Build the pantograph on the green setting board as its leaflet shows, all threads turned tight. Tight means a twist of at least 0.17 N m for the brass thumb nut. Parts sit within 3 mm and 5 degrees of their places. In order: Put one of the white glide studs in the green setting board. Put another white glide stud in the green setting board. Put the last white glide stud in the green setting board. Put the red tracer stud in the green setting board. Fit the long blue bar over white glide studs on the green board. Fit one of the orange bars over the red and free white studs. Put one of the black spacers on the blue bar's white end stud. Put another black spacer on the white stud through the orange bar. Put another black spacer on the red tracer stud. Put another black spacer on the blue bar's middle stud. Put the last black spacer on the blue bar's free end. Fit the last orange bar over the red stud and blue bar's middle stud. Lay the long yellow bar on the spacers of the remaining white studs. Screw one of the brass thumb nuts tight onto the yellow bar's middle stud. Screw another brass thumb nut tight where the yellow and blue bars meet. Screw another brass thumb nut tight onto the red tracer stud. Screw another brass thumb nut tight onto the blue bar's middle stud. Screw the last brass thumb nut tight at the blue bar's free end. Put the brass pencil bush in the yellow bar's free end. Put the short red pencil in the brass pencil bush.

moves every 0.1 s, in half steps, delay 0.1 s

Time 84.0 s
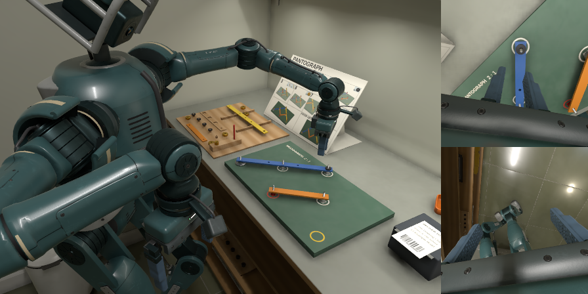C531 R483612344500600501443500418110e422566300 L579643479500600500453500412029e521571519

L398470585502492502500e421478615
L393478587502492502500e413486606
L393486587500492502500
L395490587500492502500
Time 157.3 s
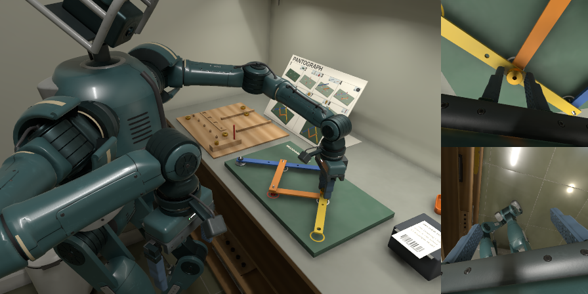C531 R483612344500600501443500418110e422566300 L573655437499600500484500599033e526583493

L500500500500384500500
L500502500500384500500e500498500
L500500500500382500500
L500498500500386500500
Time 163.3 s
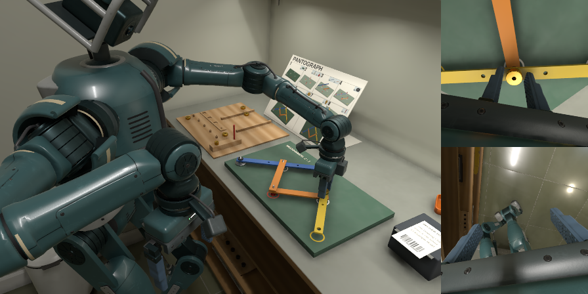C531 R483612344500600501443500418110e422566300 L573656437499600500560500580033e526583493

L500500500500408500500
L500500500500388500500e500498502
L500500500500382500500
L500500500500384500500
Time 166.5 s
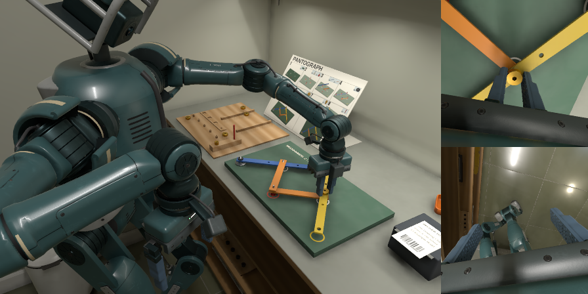C531 R483612344500600501443500418110e422566300 L573656437500600500598500521024e526581493

L500500500500614500500
L500500500500616500500
L500500500500616500500e500500500
L500500500500616500500
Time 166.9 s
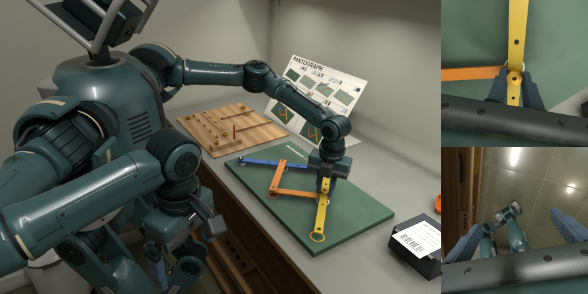C531 R483612344500600501443500418110e422566300 L573656437500600500579500439024e526582493

L500500500500616500500
L500500500500616500500e500498500
L500500500500616500500
L500500500500616500500
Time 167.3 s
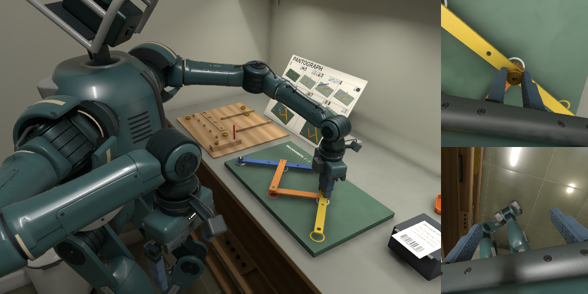C531 R483612344500600501443500418110e422566300 L573656437500600500504500400024e526582493

L500500502500616500500
L500500502500618500500e500498502
L500500500500616500500
L500500500502616500500
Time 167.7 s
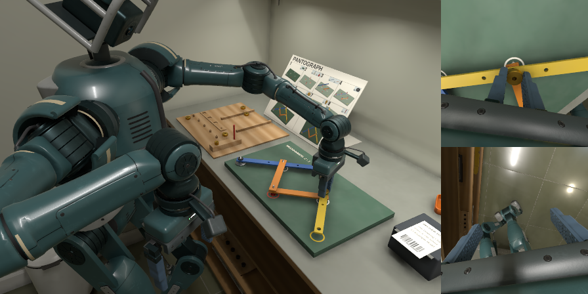C531 R483612344500600501443500418110e422566300 L573656437500600499418499442024e526583493

L500500500500616500500e500498498
L500500500500616500500
L500500500500614498500
L500500500500616498500e500498502
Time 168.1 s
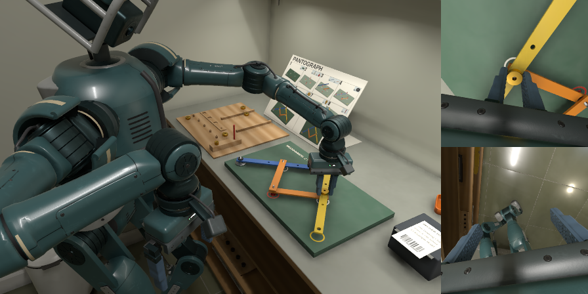C531 R483612344500600501443500418110e422566300 L573656437499600500401499515024e526583493

L502500500500616500500
L502500500500616500500
L500500500500616500500e500498500
L500500500500616500500
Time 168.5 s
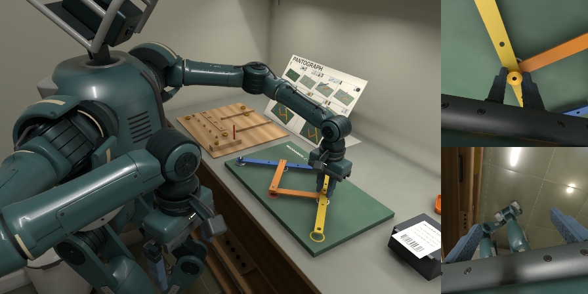C531 R483612344500600501443500418110e422566300 L573656437499600500449499586024e526583493

L500500500500616500500
L500500500498616500500e502500500
L500500500498608500500
L500500500500568500500
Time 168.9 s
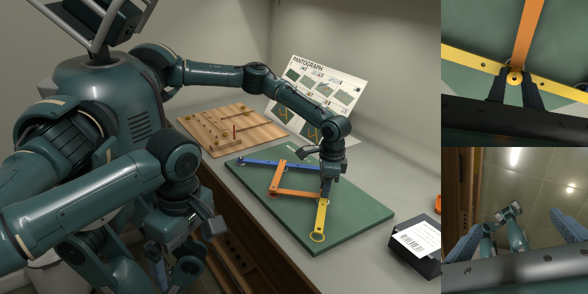C531 R483612344500600501443500418110e422566300 L573656437499600500533500594024e526583493

L500500500500526500500
hold
hold
L500500500500498500510
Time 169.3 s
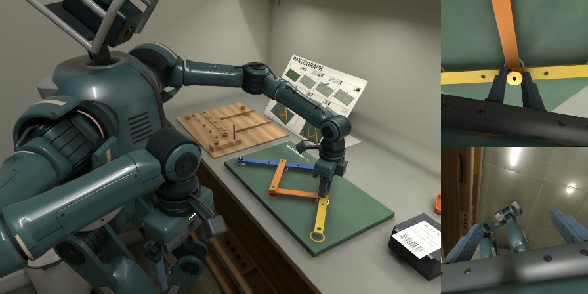C531 R483612344500600501443500418110e422566300 L573656437500600500560500580024e526583493

hold
hold
hold
L500500500500492500500
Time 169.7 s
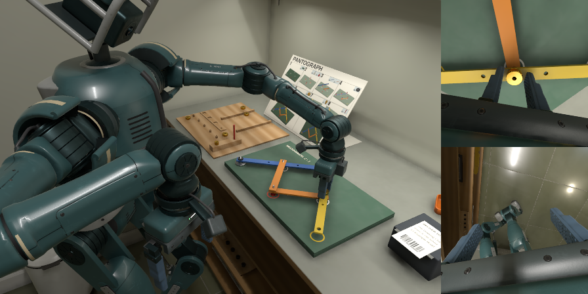C531 R483612344500600501443500418110e422566300 L573656437500600500560500580034e526583493

L500500500500452500500
L500500500500408500500e500496500
L500500500500388500500
L500498500500386500500
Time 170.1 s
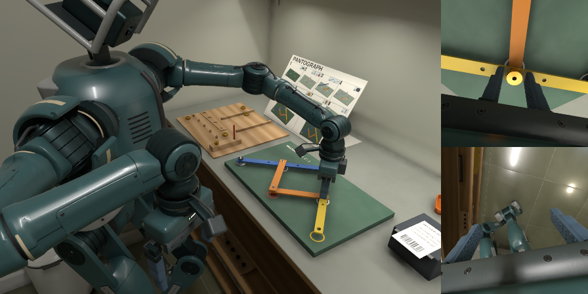C531 R483612344500600501443500418110e422566300 L573656437500600500528500596034e526583493

L500500500500384500500e500496500
L502500500500386500500
L500500500500384500500
L498502500500386500500
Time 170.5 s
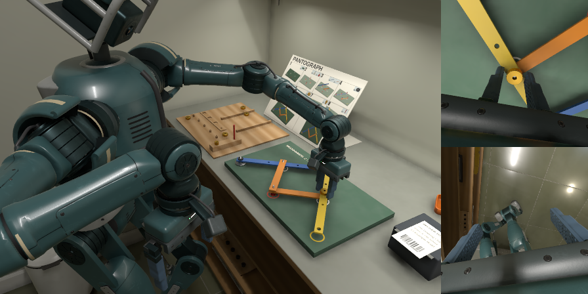C531 R483612344500600501443500418110e422566300 L574656437500600500436500577034e526583493

L500500500500384500500e503496496
L500500500500386502500
L500498500500384500500
L500500502500384500500e502498498
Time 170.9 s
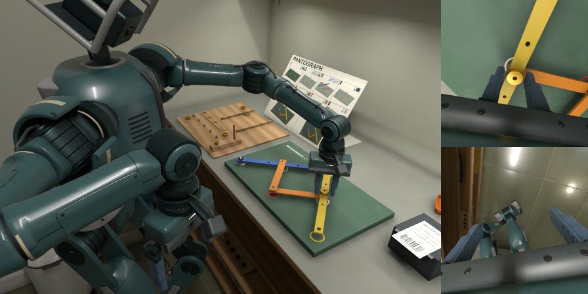C531 R483612344500600501443500418110e422566300 L573656437500600500401500511034e526583493

L500500500500384500500
L500500500500384500500
L500502500500386502500e501498496
L500500500500386502500
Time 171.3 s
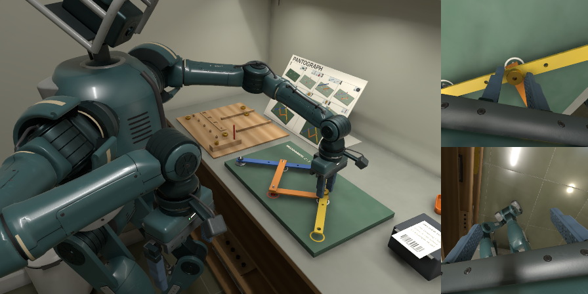C531 R483612344500600501443500418110e422566300 L573656437500600500428500430034e526583493

L500498500500386500500
L498500500500384500500
L500502500500384500500e500496500
L500502500500384500500
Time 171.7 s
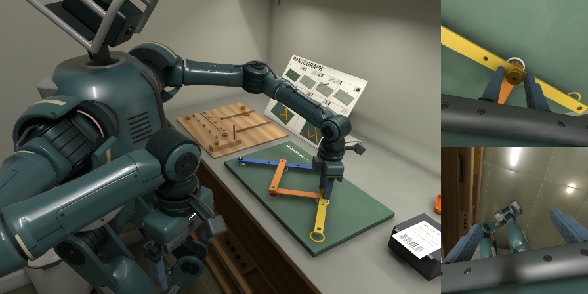C531 R483612344500600501443500418110e422566300 L573656437500600500506500400034e526583493

L500498500500386500500
L500500500500384500500e500496500
L500500500500384500500
L500500500500394500466
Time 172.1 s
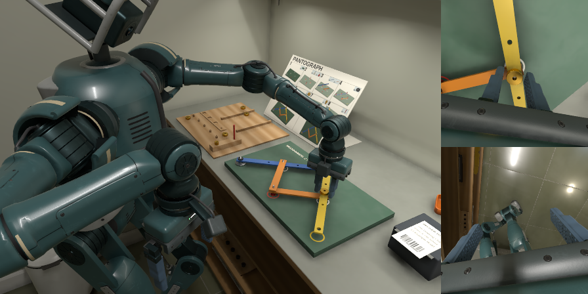C531 R483612344500600501443500418110e422566300 L573656437500600500581500441034e526582493

L500500500500432500500
hold
hold
L500500500500508500500
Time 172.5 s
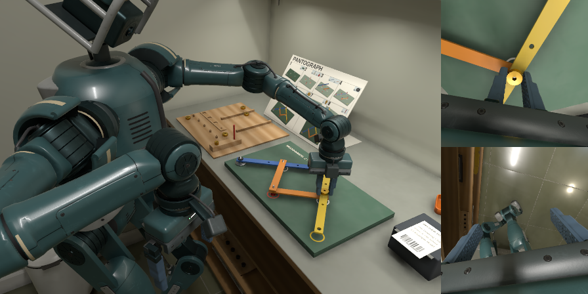C531 R483612344500600501443500418110e422566300 L573656437500600500599500489023e526582493

L500500500500548500500e500496498
L500500500500592500500
L500500500500612500500
L500500500500614500500e500498500
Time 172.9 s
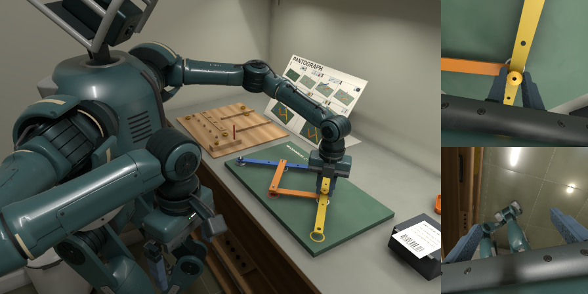C531 R483612344500600500443500418110e422566300 L573656437500600500589500455023e526582493

L500500500500614500500
L500500500500616500500
L500500500500614500500
L500500500500614500500e500498500
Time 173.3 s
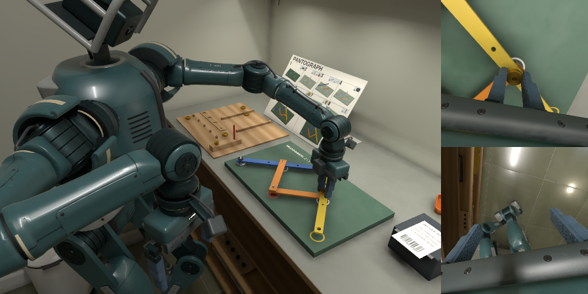C531 R483612344500600501443500418110e422566300 L573656437500600500523500403023e526582493

L500500500500614500500
L500500500500616500500
L500500500500614500500e500498500
L500500500500614500500
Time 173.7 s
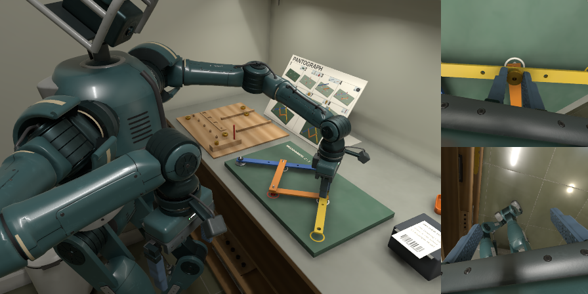C531 R483612344500600501443500418110e422566300 L573656437500600500441500420023e526583493

L500500500500616500500
L500500500500616500500
L500500500500614500500e500496498
L500500502500614500500
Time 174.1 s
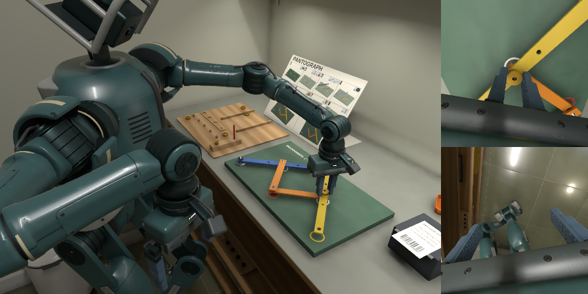C531 R483612344500600501443500418110e422566300 L573656437500600500400500493023e526583493

L500500502500616500500
L500500502500616500500
L502500500500616500500e500496498
L500500500500608500500
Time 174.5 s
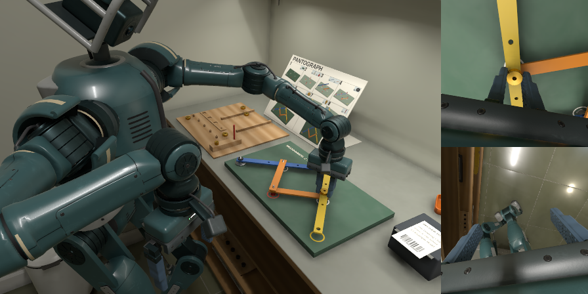C531 R483612344500600501443500418110e422566300 L573656437500600500430500571024e526584493

L500500500500568500500
L500500500500526500500
hold
hold
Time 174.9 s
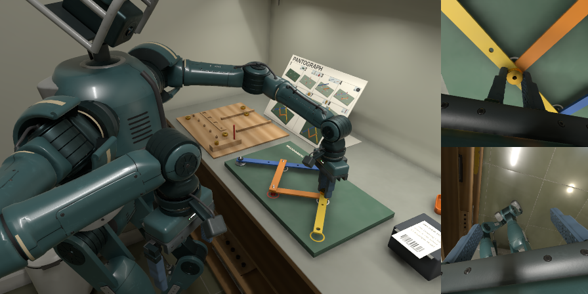C531 R483612344500600501443500418110e422566300 L574656437500600500474500597024e526583493

L498500500500536500500
L498500500500572500500
L500500500500586500500e500498500
L502500500500582500500
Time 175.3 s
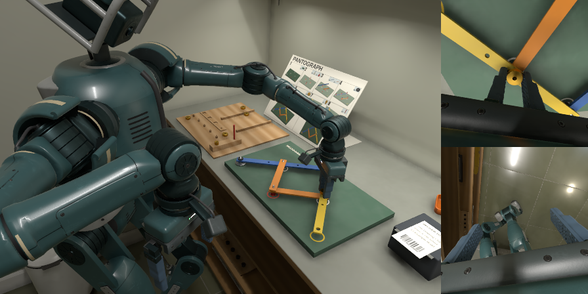C531 R483612344500600501443500418110e422566300 L573656437500600500500500600024e526584493

L502500500500552500500
L500500500
hold
hold
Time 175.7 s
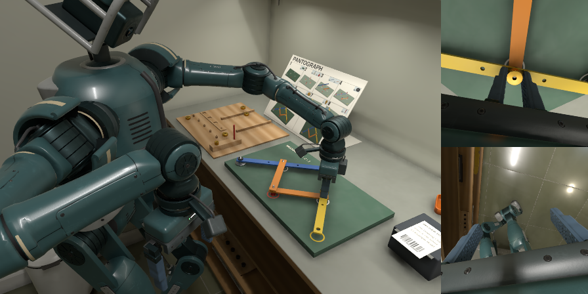C531 R483612344500600501443500418110e422566300 L573656437500600500538500593023e526583493

L500500500500500500511
hold
hold
hold
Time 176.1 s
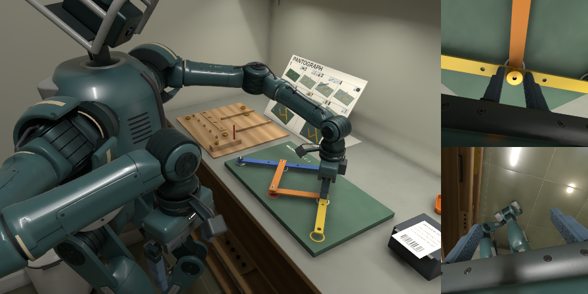C531 R483612344500600501443500418110e422566300 L573656437500600500538500593035e526583493

hold
hold
L500474500
L495450505500498500500
L479444531500482500500
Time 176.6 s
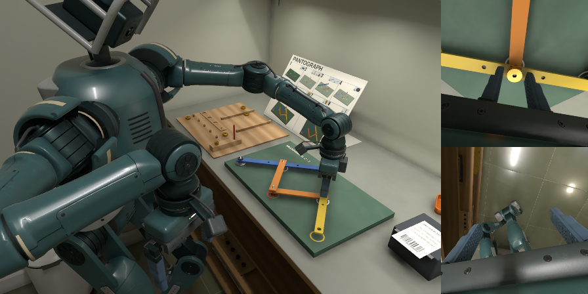C531 R483612344500600501443500418110e422566300 L573651437500600500537500593034e526581495

L461452559500462500500e491462584
L449462581500446500500
L439474594500436502500
L436486597500434502500
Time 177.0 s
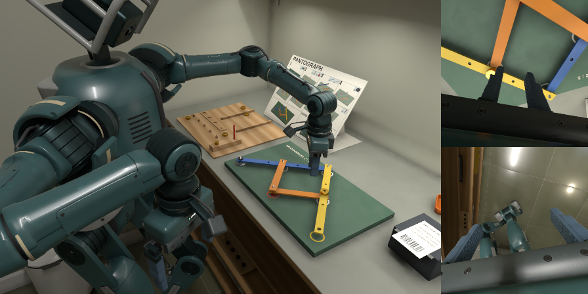C531 R483612344500600501443500418110e422566300 L565642451501600500507500600034e524575510

L437488595500432502500
L437492595502430502500
L437494595502430502500e437492591
L436496597502428502500e430490586
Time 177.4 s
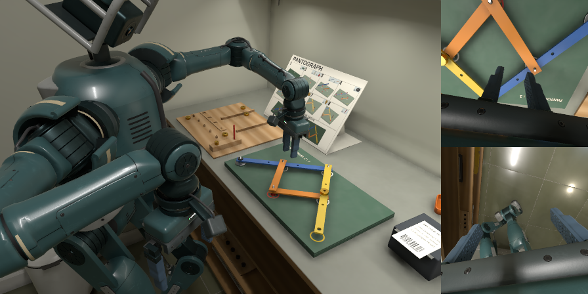C531 R483612344500600501443500418110e422566300 L549640474500600500451500587034e509573538

L437498595500428502500
L437500593500430502500
L437500595502428500500
L439500594502428500500
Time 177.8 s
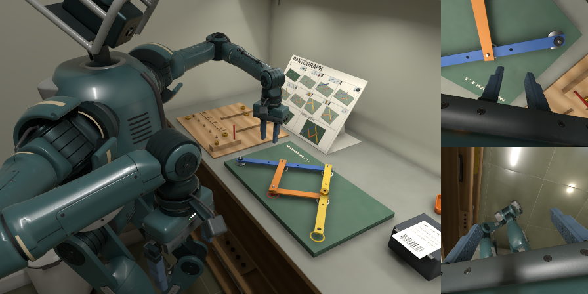C531 R483612344500600501443500418110e422566300 L537639492500600500417500556034e495573551

L439502596500428502500
L439504594500432502500
L439504594502432502500
L439504596502430500500
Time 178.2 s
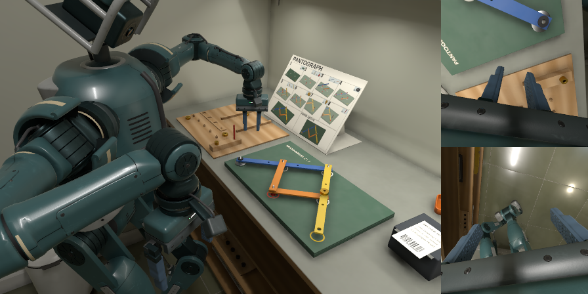C531 R483612344500600501443500418110e422566300 L524639513500600500400500505034e472576563

L439506594500432500500
L437508595500432500500e382512502
L439512594500434500500e390512493
L441522590500438500500e401508487
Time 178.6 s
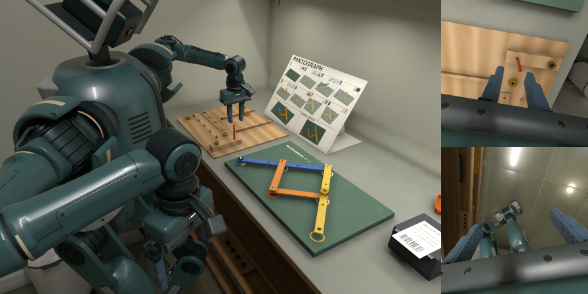C531 R483612344500600501443500418110e422566300 L510640535500600501411501454034e445578567

L449538581500448502500e421504486
L470560548502468502500e467504493
L492574515
L500564502
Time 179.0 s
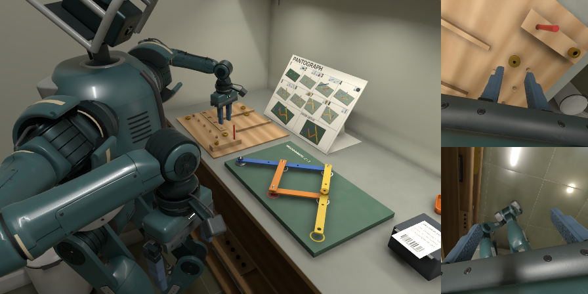C531 R483612344500600501443500418110e422566300 L501651548500600501431500428034e429579564

L500544500
L500522498
hold
hold
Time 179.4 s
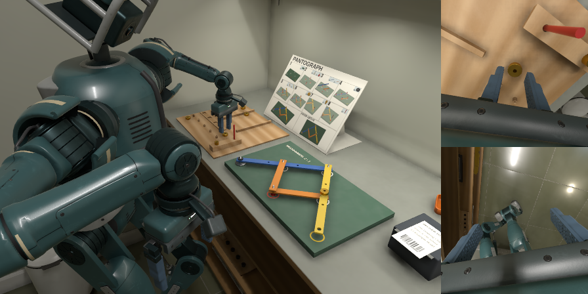C531 R483612344500600501443500418110e422566300 L501659548499600501430501428034e432579565

hold
L500516500
L500530500
L500530500
L500520500
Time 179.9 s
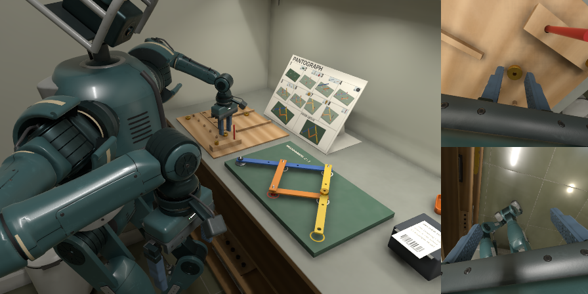C531 R483612344500600501443500418110e422566300 L501662548499600501430501428034e434578565

L500510500
hold
hold
L500500500500500500465
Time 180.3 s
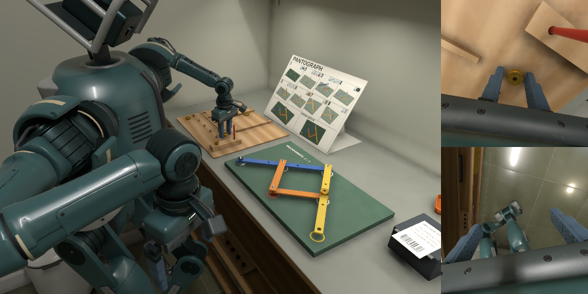C531 R483612344500600501443500418110e422566300 L501665548499600501430501428034e435578566

hold
hold
hold
L500496500e490510498
